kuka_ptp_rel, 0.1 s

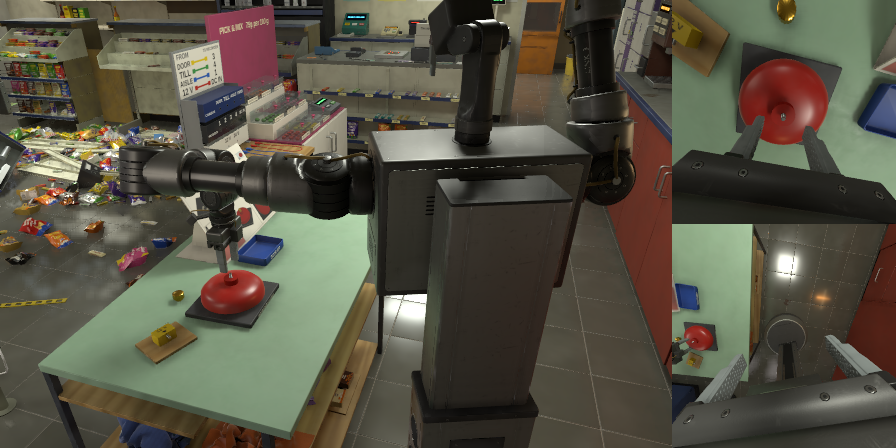R joints 167 -4 -145 86 -28 80 -173, 450 -78 1393, 0 0 -100, 0 -100 0, 110. L joints 105 79 -121 112 -73 -4 12, 369 531 913, 0 0 -100, 94 -33 0, 54. Torso joints 773. Base. Camera -776 280 1623, 88 -4 -47, -5 -100 -2

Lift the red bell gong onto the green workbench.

L: PTP_REL {A1 -0.67, A2 -0.24, A3 -0.17, A4 -0.24, A5 0.78, A6 -0.28, A7 -0.06}
